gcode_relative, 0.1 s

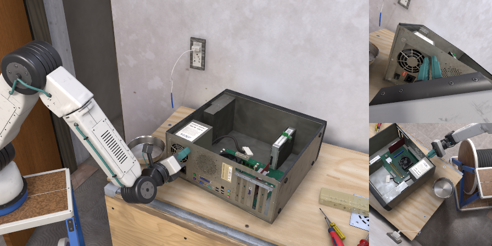R 68 -644 1016, 58 -81 0, -59 -42 69, 8. Camera -808 -350 1725, 80 -27 -54, -31 -95 0

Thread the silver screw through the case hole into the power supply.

G91 G1 X0.2 Y0.0 Z0.0 A0.0 B0.0 C0.0 S21.7
